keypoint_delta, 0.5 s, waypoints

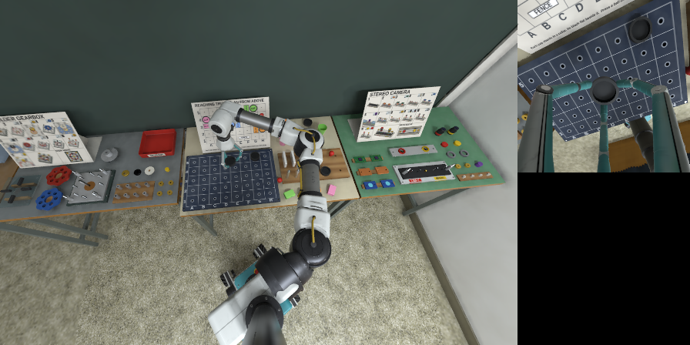R -153 895 537, 0 100 -1, 68 -1 -73, 52, tips 0 -32 199, 29 17 199, -27 16 199. Base. Head -36 62. Camera 1031, 0 89 46, 100 0 0

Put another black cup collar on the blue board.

R314520497507499489489501513t500515497i478487494m519490494 E501500
